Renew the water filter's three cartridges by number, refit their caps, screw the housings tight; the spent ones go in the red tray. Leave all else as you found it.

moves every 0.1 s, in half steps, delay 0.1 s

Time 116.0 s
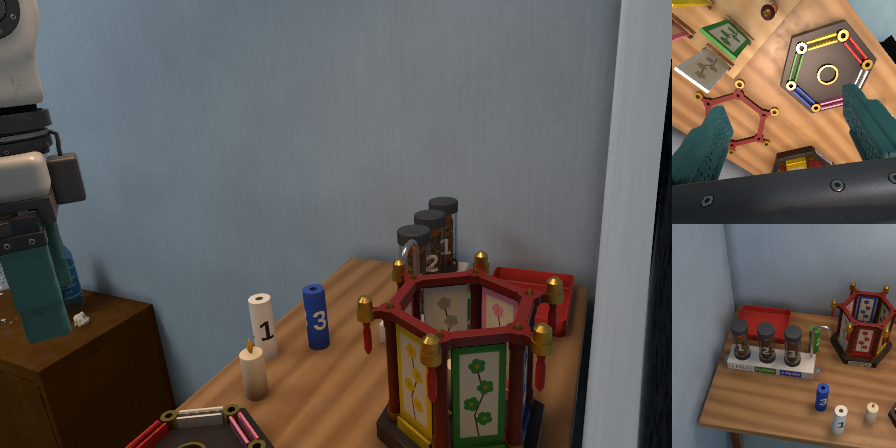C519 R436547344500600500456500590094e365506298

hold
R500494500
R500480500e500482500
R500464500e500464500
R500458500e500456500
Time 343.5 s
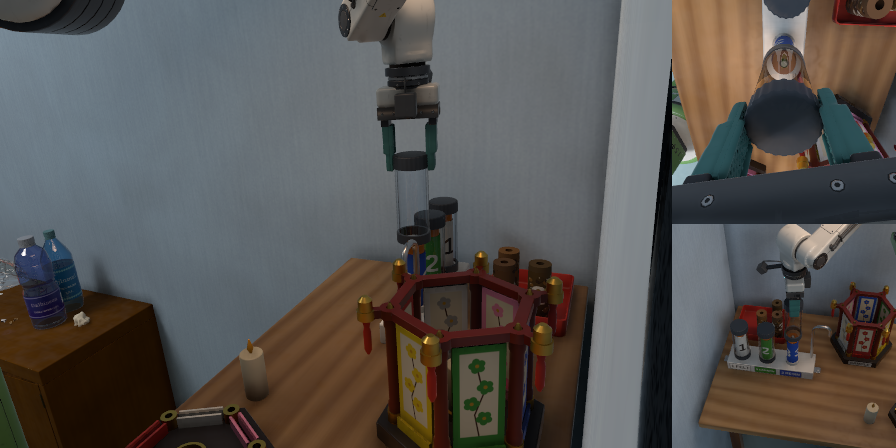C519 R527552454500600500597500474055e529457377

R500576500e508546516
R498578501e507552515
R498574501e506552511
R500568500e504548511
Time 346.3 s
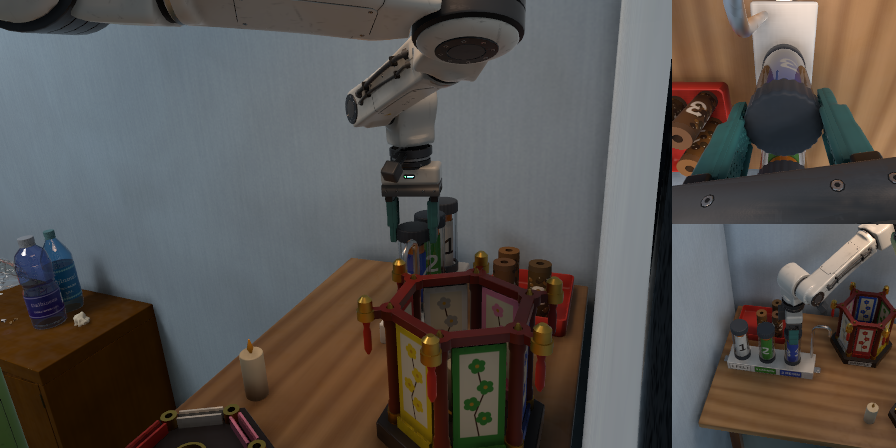C519 R527581454500600500412500547055e530495372

R500504500500608500500
R498504501500604500500
R498504501500586500500e494528494
R500504500500564500500
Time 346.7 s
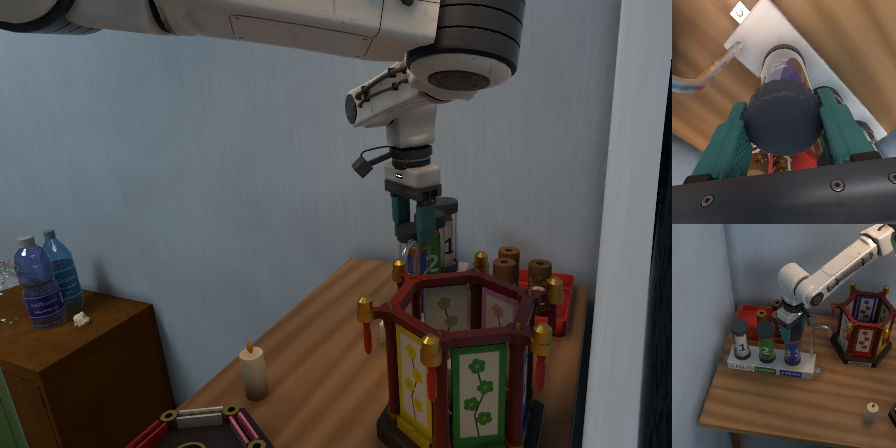C519 R527581454500600500468500595055e528501371

R500504500500536500500
hold
hold
hold
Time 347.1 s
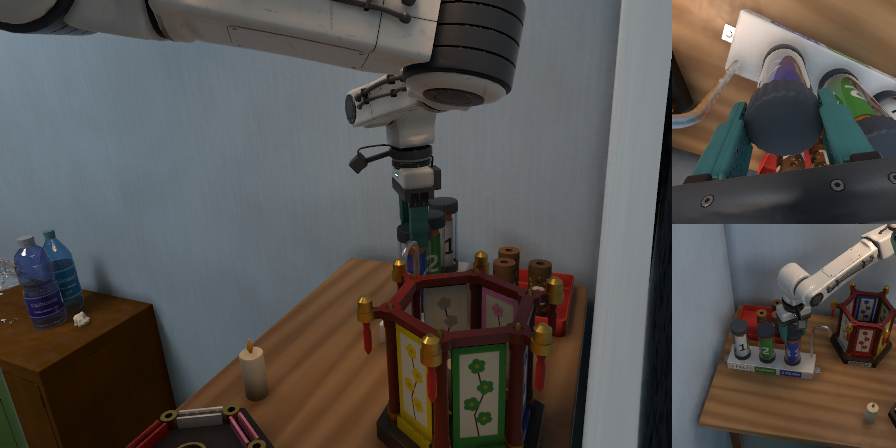C519 R527581454500600500490500599055e528502370

R500504500500500500511
hold
hold
hold
hold
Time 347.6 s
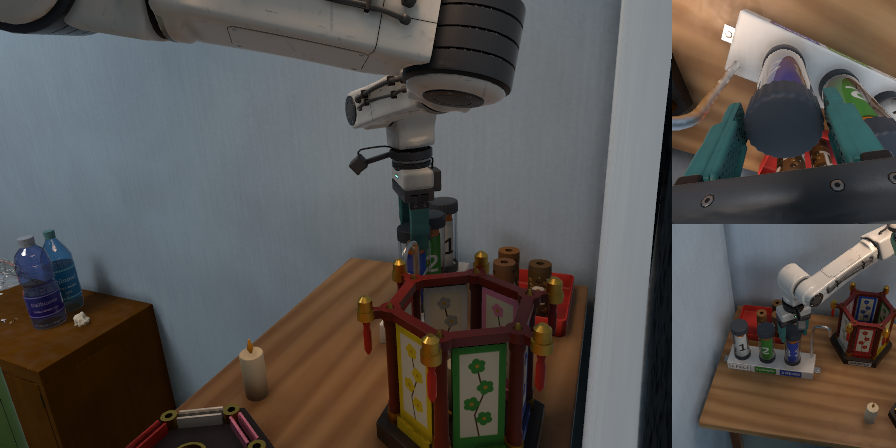C519 R527582454500600500489500599066e528503370

hold
R500500500500488500500
R500500500500464500500
R498498501500434500500e506476504
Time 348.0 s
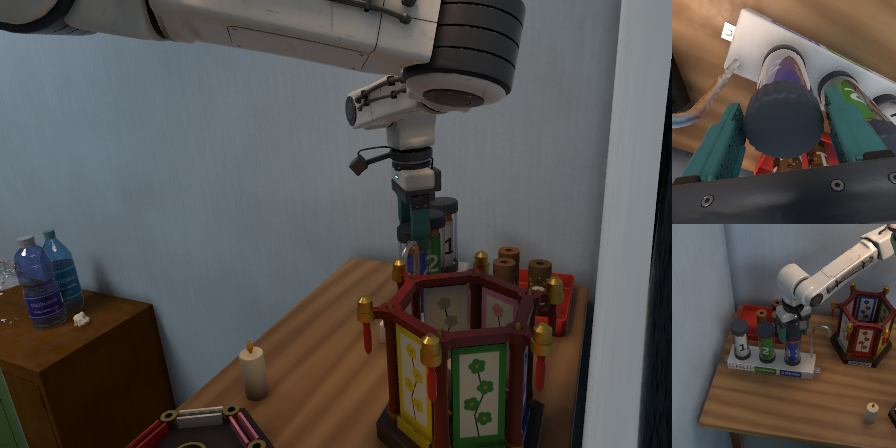C519 R527582454500600500478500598066e528502371

R500498500500408500500
R500498500500392500500e508464510
R499500498500388500500
R498498501500388500500e506468511
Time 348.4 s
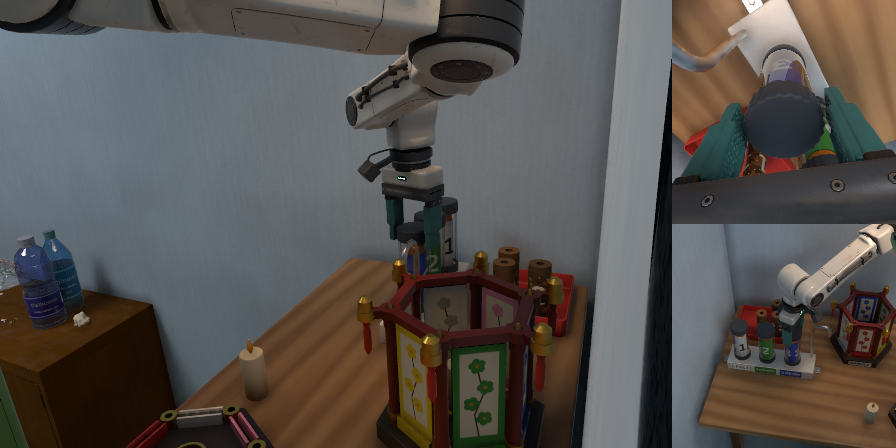C519 R527582454500600500418500557066e530495373

R498498501500388500500
R500498500500388500500e504470511
R499500498500388500500
R500498500500388500500e502474514
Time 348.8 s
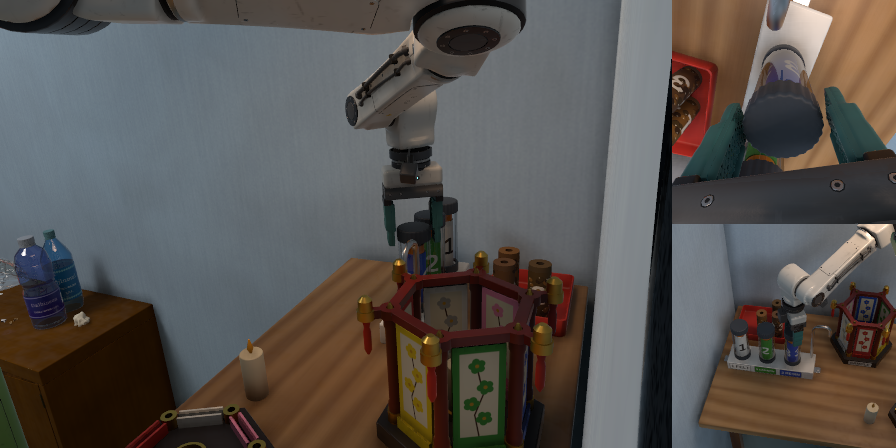C519 R527582454500600500402500478066e530489375

R500498500500388500500
R501498502500388500500e502470512
R499500498500388500500
R500498500500388500500e501476508
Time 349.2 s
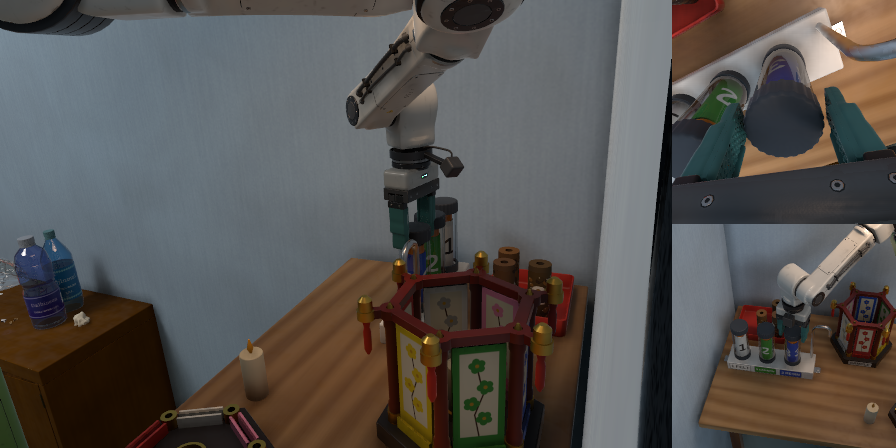C519 R527582454500600500450500414066e531484377

R500498500500388500500
R498498501500388500500e499476511
R498498501500388500500
R500498500500388500500
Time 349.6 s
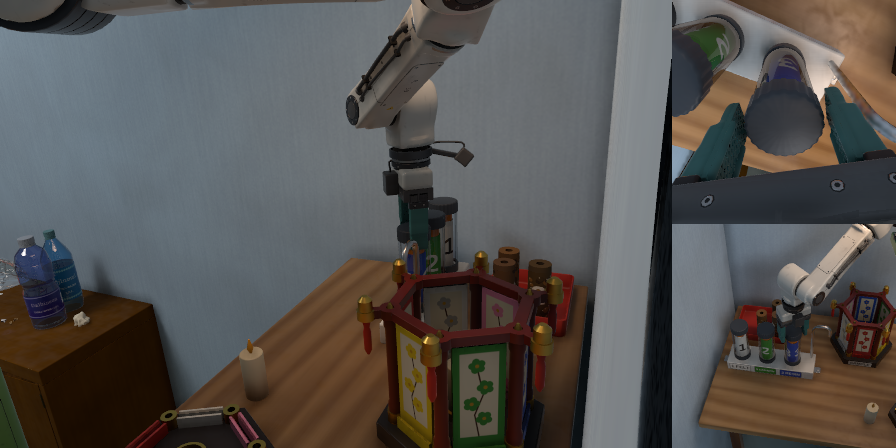C519 R527581454500600500529500404066e531479380

R500500500500388500500e501484508
R500498500500400500500
R500498500500422500500e499482509
R500500500500450500500
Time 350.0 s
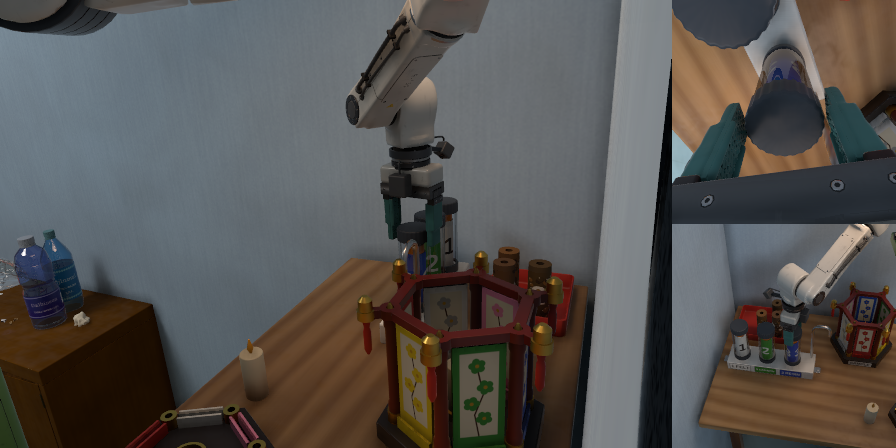C519 R527581454500600500585500447066e531476382

R500500500500478500500
R499498498500494500500
hold
R500500500500500500460
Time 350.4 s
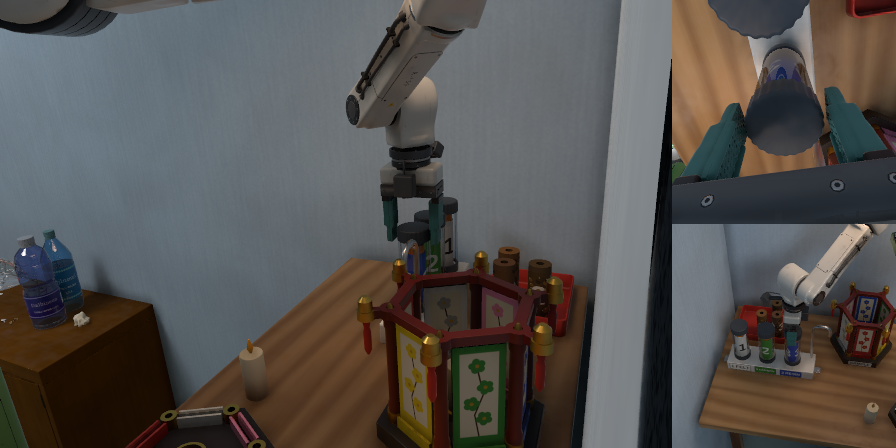C519 R527581454500600500590500456066e531476382

R500500500500500500460
R500500500500500500460
hold
R500498500500502500460
R500498500500502500490
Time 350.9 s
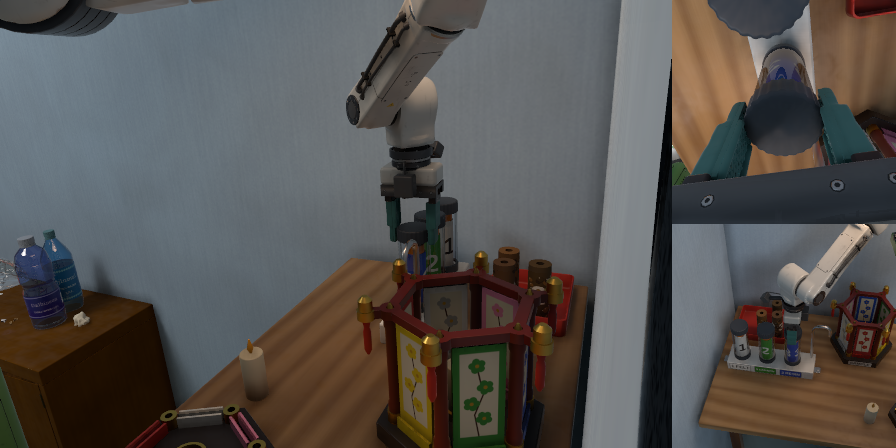C519 R527581454500600500590500456055e531476382

R500498500500512500490
R500498500500536500490
R500500500500564500500
R500500500500588500500e503510495
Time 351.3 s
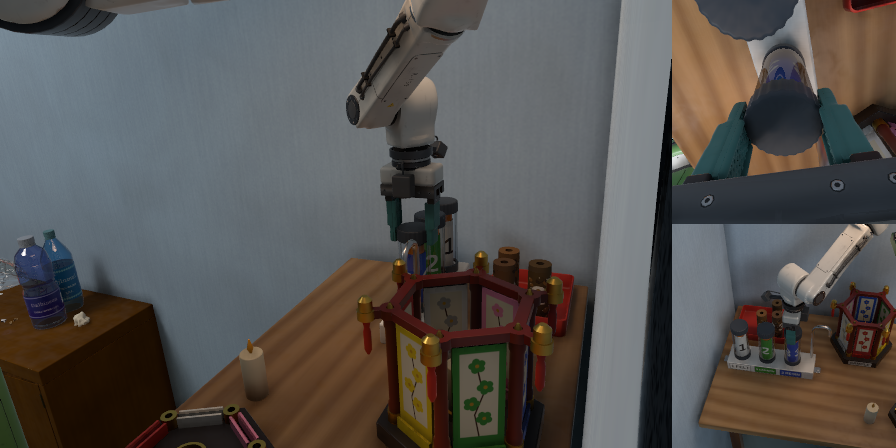C519 R527581454500600500580500440055e531478381

R500500500500602500500
R500500500500606500500
R500500500500606500500e501518489
R500500500500606500500
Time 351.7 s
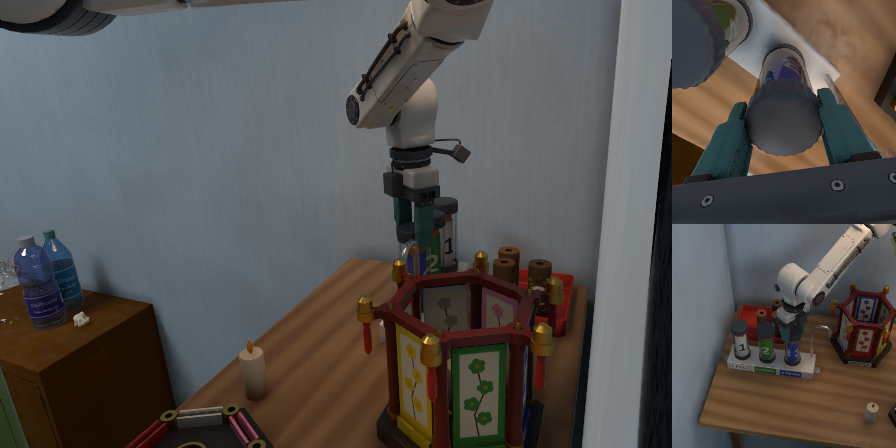C519 R527581454500600500519500402055e531481379

R500500500500608500500e500516494
R500500500500608500500
R500500500500606500500e499520492
R500500500500606500500
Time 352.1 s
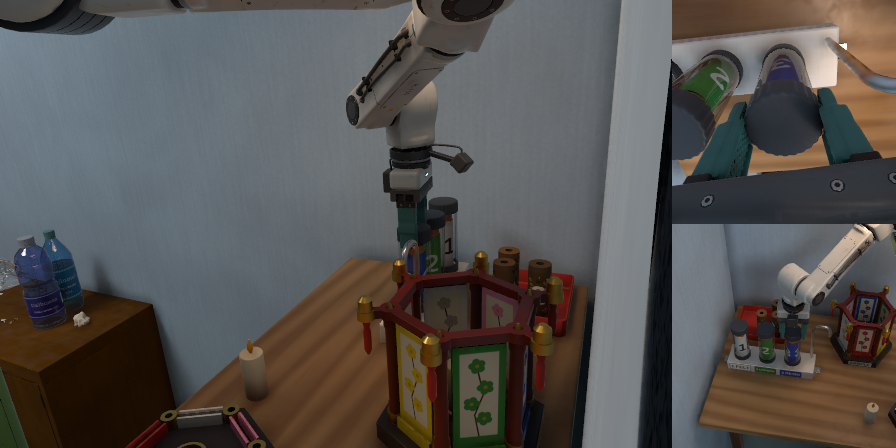C519 R527581454500600500444500417055e531485377

R500500500500608500500e499520490
R500500500500608500500
R500500500500608500500e498522488
R500500500500606500500
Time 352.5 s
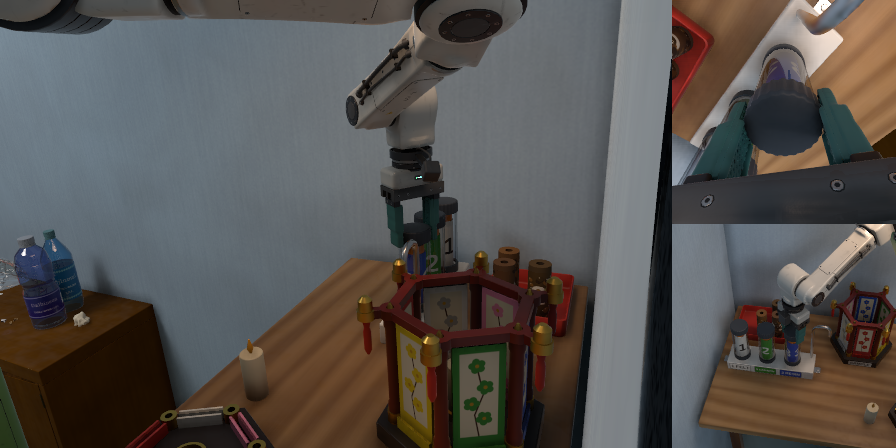C519 R527582454500600500402500481055e530490375

R500500500500606500500e497524491
R500500500500608500500
R498500501500608500500e496526487
R498500501500606500500
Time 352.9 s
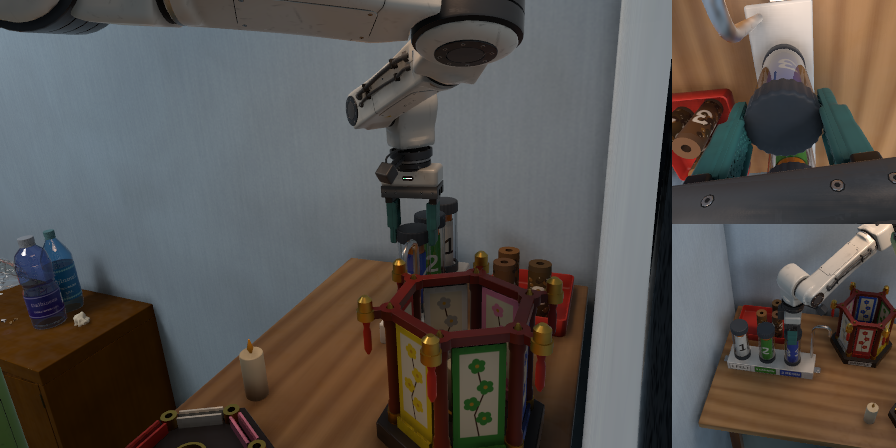C519 R527582454500600500417500556055e530496372

R498500501500606500500e494528489
R497500499500608500500
R498500501500596500500e493526492
R498500501500574500500
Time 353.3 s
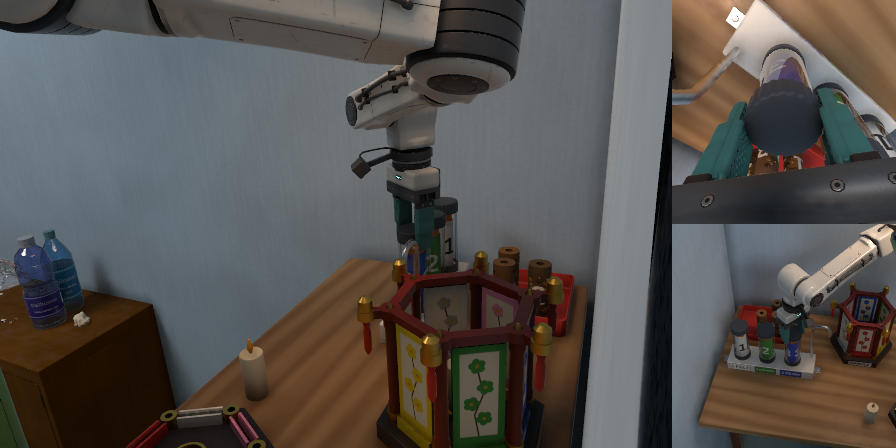C519 R527582454500600500481500598055e528502371

R498500501500548500500
hold
hold
R498498501500500500500
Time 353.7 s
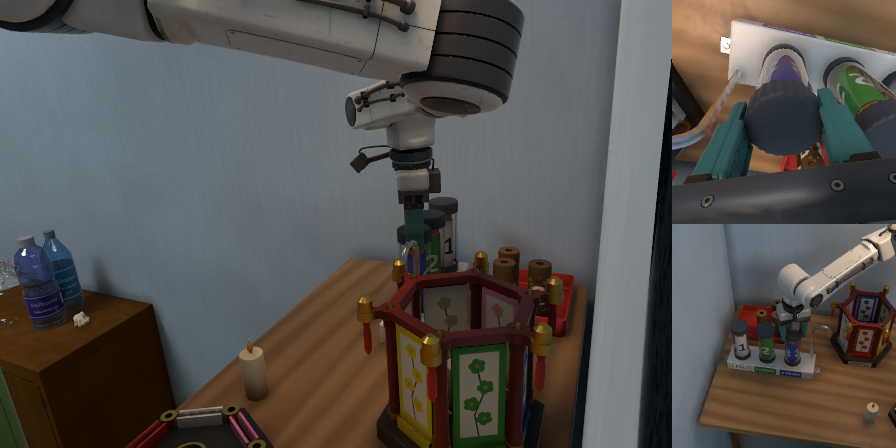C519 R527582454500600500510500600055e527504370

hold
R498498501500500500512
hold
hold
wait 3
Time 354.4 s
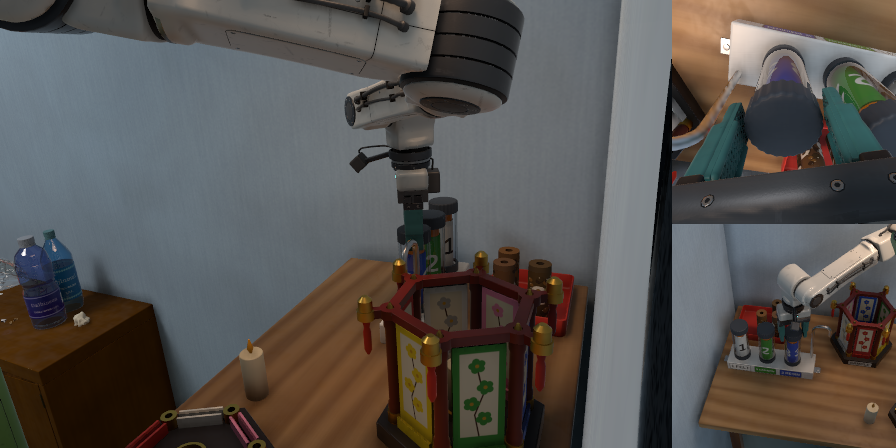C519 R526582454500600500510500600067e527504370

R502500499500496500500
R499500498500474500500
R499500498500448500500e506480504
R500500500500420500500
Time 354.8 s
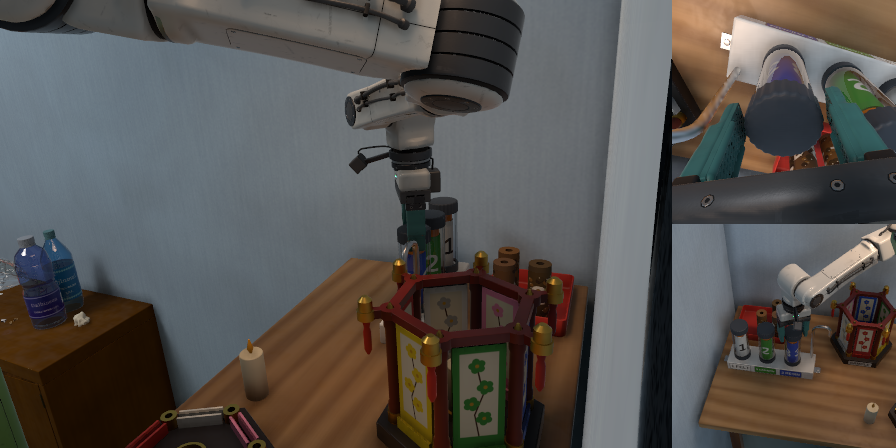C519 R526582454500600500491500600067e528502370

R500500500500400500500e508468512
R500498500500390500500
R500498500500388500500e507466508
R500498500500388500500
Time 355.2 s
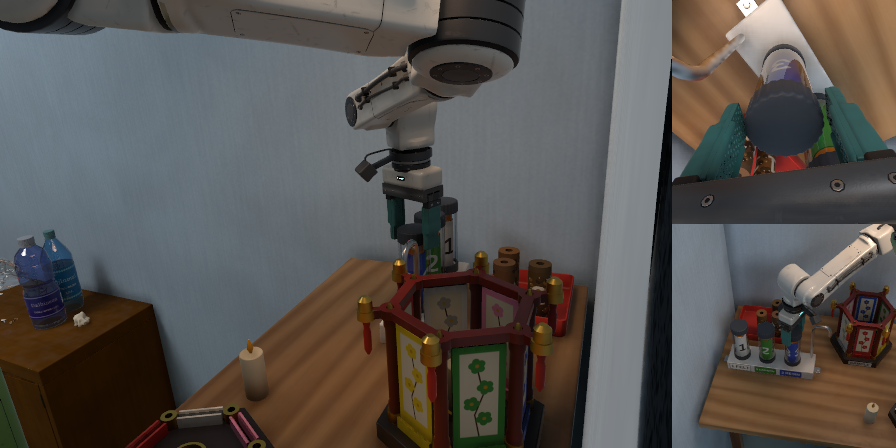C519 R527582454500600500424500565067e530496372

R500500500500388500500e505468515
R500500500500388500500
R500498500500388500500
R498498501500388500500e502474514
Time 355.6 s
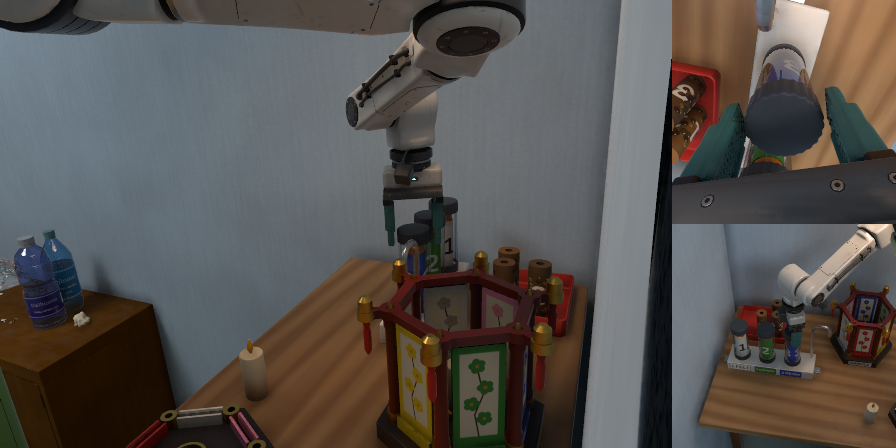C519 R527582454500600500401500488067e530490375

R497500499500388500500
R500498500500388500500e502474512
R499500498500388500500
R500498500500388500500e501478515
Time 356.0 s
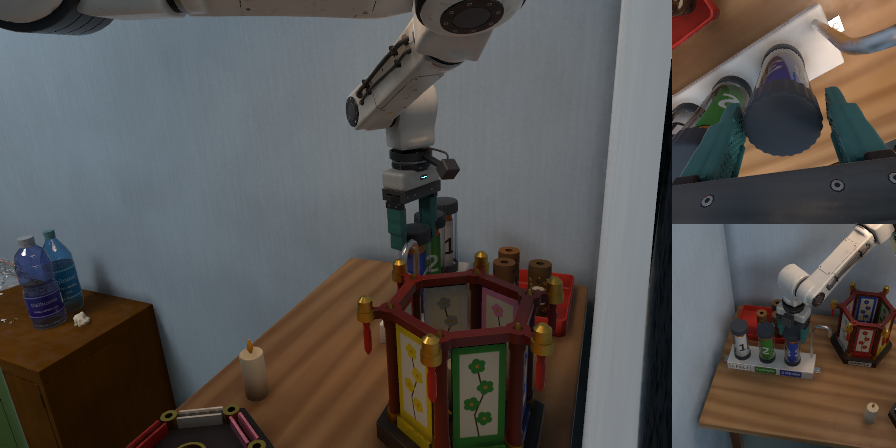C519 R527582454500600500442500419067e531485377

R500500500500388500500
R500498500500388500500e500476513
R500500500500388500500
R500498500500386500500e499480511
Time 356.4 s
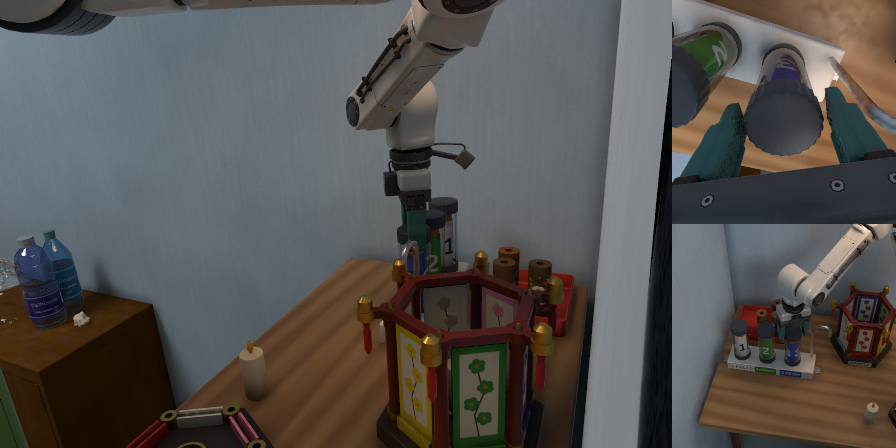C519 R527582454500600500520500402067e531480380

R500500500500390500500e500480513
R498498501500410500500
R500498500500436500500
R500500500500466500500
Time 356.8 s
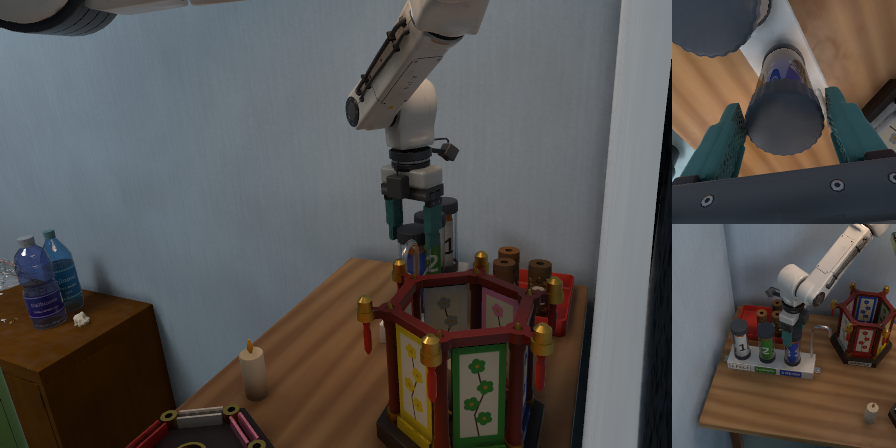C519 R527582454500600500576500435067e531477381

hold
hold
R500498500500500500460
R500498500500500500460
R500500500500500500460
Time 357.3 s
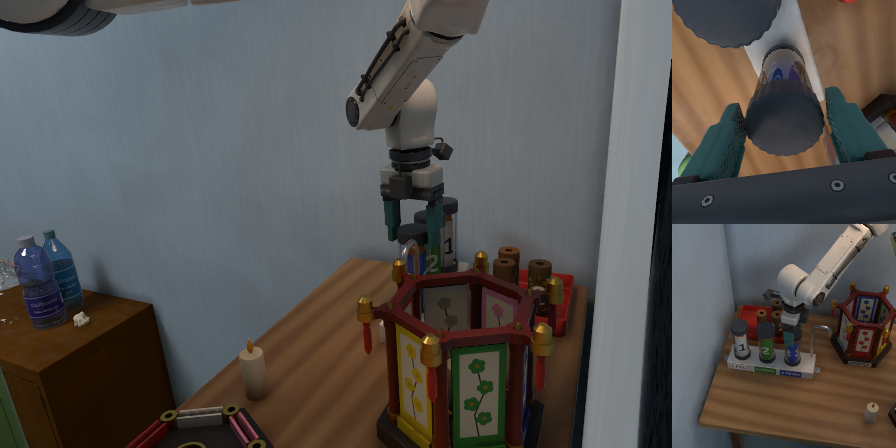C519 R527582454500600500579499439067e531477381

hold
R500500500500500500460
R498498501500500500490
R498498501500504500490
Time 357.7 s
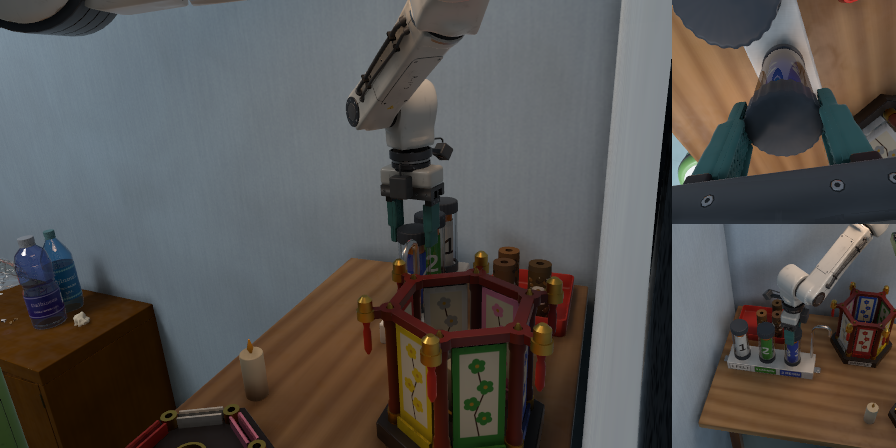C519 R527582454500600499579499439055e531477381

R498500501502524499490e501498497
R500500500502550499500
R500500500500578500500e502510493
R498500501501598502500
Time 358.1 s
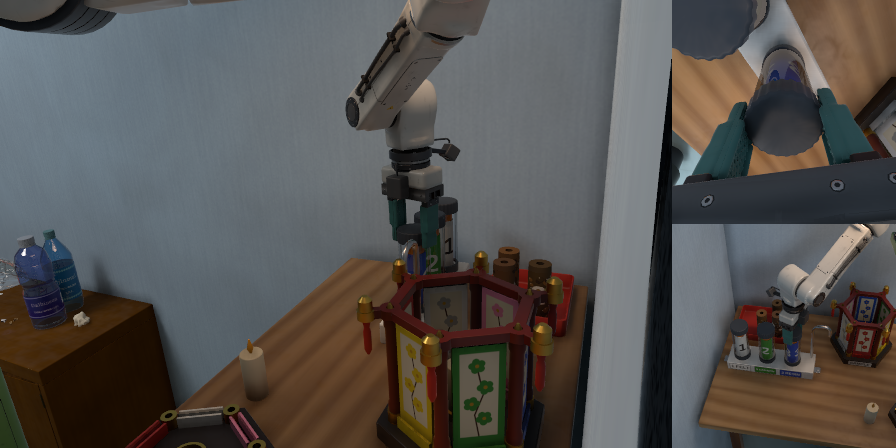C519 R527582454500600500554499416055e531478381

R498500501500606500500e501518489
R498500501500608500500
R498500501502608499500e500518487
R498500501502608499500
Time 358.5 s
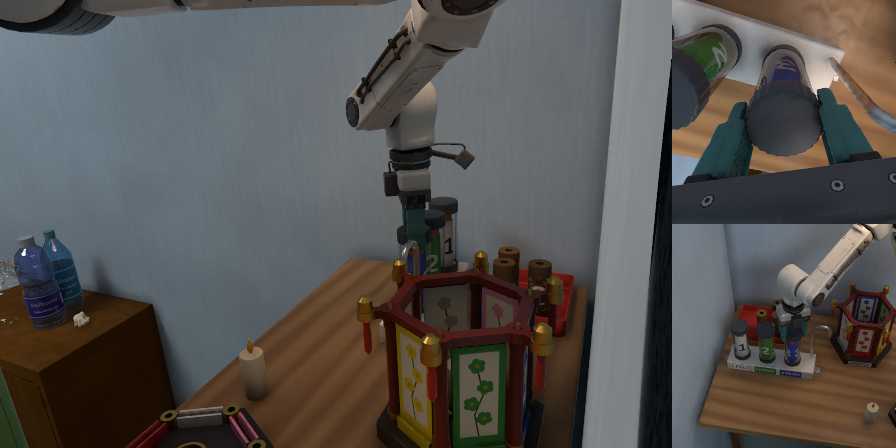C519 R527582454500600499479500402055e531483379

R498500501502608499500e500518487
R498500501502610499500
R498500501502610499500e499520485
R498500501502608499500
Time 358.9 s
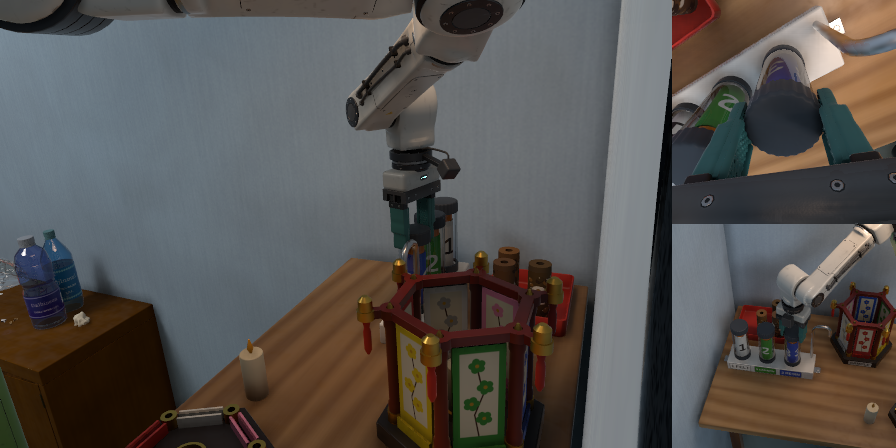C519 R527582454500600499415500447055e531487376

R498500501502608499500e498524488
R498500501502608499500
R500500500502608499500e497526491
R500500500501608497500
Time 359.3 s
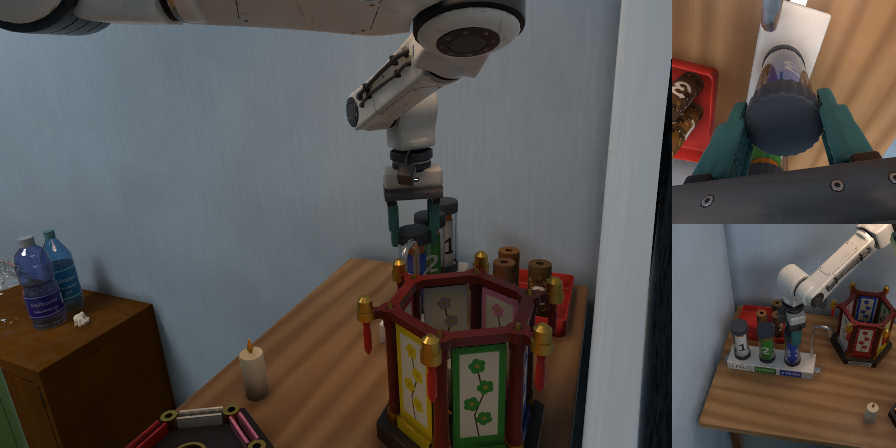C519 R527582454499600500403500524055e530492374

R500500500499610498500e496526487
R500500500499610498500
R500500500499608498500e494528489
R500500500499606498500
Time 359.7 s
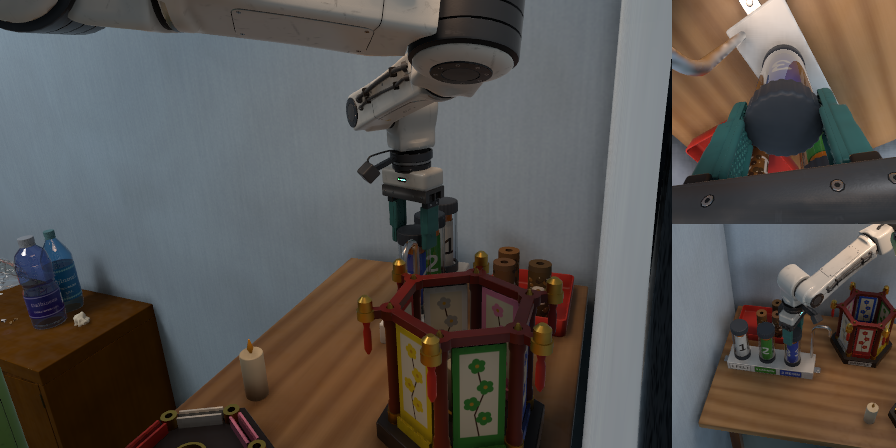C519 R527582454500600500449500586055e529499372

R500500500499596498500e494526494
R500500500500582500500
R500500500500566500500
R500500500500556500460e495516497
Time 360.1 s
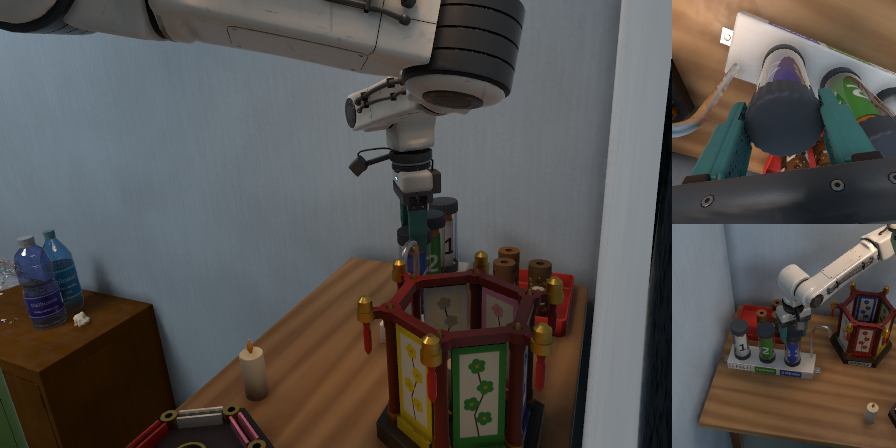C519 R527582454500600500504500600057e528504370

R500500500500546500490
R498500501500536500490
R500500500500524500490
hold
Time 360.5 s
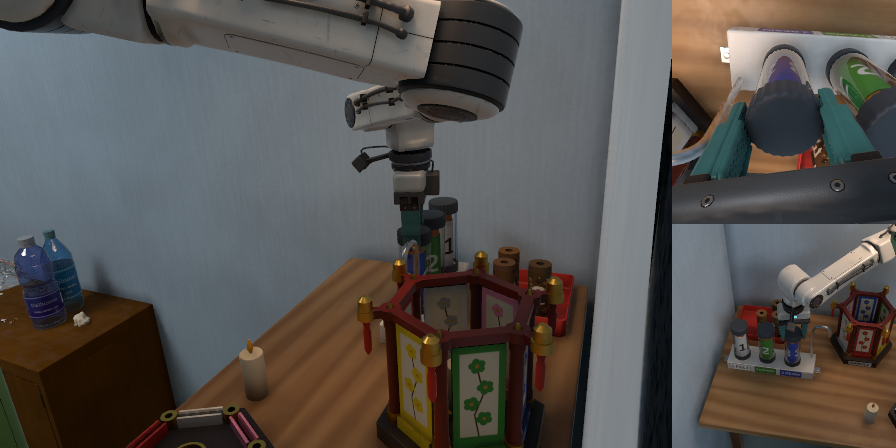C519 R527582454500600500526500597056e527506370

hold
hold
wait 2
R500500500500506500518
hold
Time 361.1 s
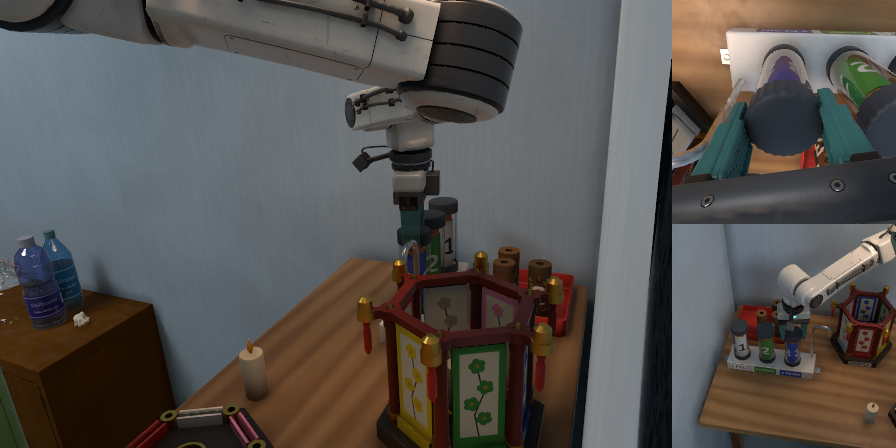C519 R527582454500600500527500596060e527506370

hold
hold
R498492501
R498476501
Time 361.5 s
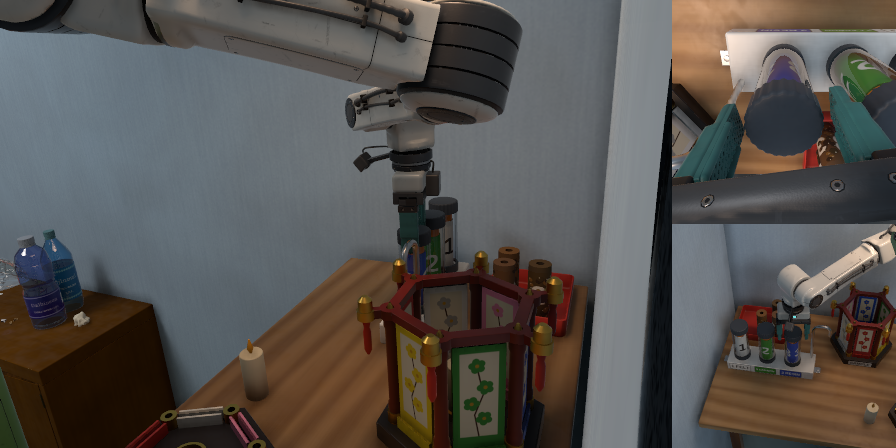C519 R527582454500600500529500596073e527506370

R500452500e509470497
R502428499e513456494
R500412500e513450494
R499408498e511448496
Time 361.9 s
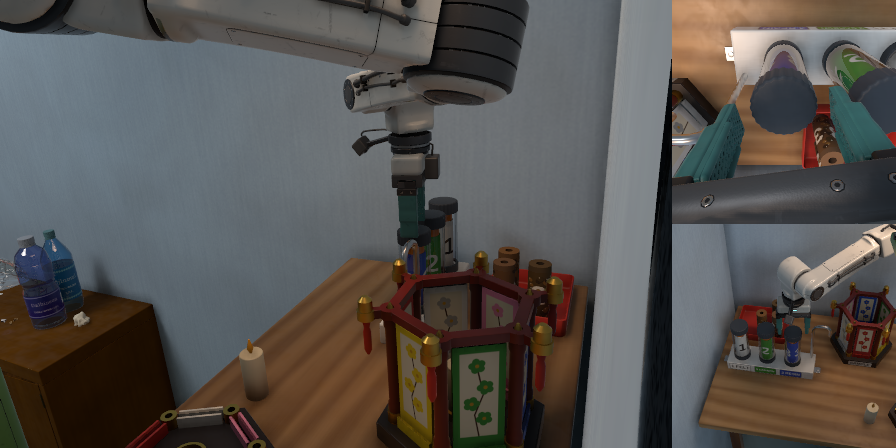C519 R527571454500600500529500596073e529498369

R499420498
R500442500
R498466501
R498486501
